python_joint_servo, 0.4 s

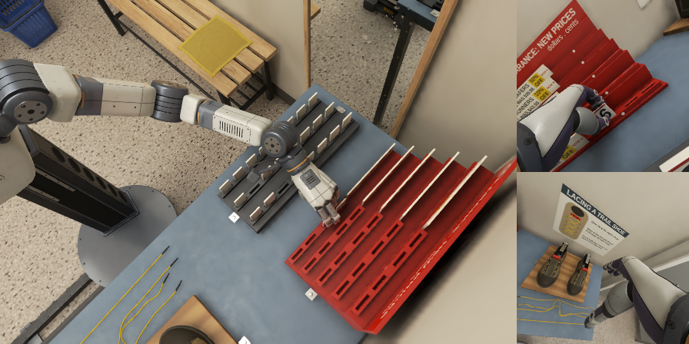R joints 125 18 -83 94 -91 97 -104, 498 6 506, 0 0 -100, 100 0 0, 96, tips 15 -12 123, 21 106 124, 4 106 125, -13 107 122, -28 104 102. L joints -2 40 27 78 71 -42 -41, 527 611 49, 41 3 -91, -91 -3 -41, 18, tips 16 -43 123, 21 -77 126, 4 -75 127, -9 -33 67, -20 -33 62. Torso joints 722. Base. Camera 713 439 990, -37 10 -92, 55 82 -13
right.servo_j([2.181, 0.317, -1.443, 1.645, -1.595, 1.689, -1.817])
right.gripper.move(0.096)
right.move_thumb(0.015, -0.012, 0.123)
right.move_index(0.021, 0.106, 0.124)
right.move_middle(0.004, 0.106, 0.125)
right.move_ring(-0.013, 0.107, 0.122)
right.move_little(-0.028, 0.104, 0.102)
left.servo_j([-0.042, 0.704, 0.480, 1.362, 1.238, -0.740, -0.713])
left.gripper.move(0.018)
left.move_thumb(0.016, -0.043, 0.123)
left.move_index(0.021, -0.077, 0.126)
left.move_middle(0.004, -0.075, 0.127)
left.move_ring(-0.009, -0.033, 0.067)
left.move_little(-0.020, -0.033, 0.062)
torso.move(0.722)
base.move(0.000, 0.000, 0.000)

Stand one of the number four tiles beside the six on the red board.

left.servo_j([-0.046, 0.711, 0.484, 1.376, 1.230, -0.748, -0.694])
left.gripper.move(0.016)
left.move_index(0.021, -0.076, 0.125)
left.move_middle(0.004, -0.075, 0.125)
left.move_ring(-0.010, -0.033, 0.067)
left.move_little(-0.019, -0.034, 0.063)
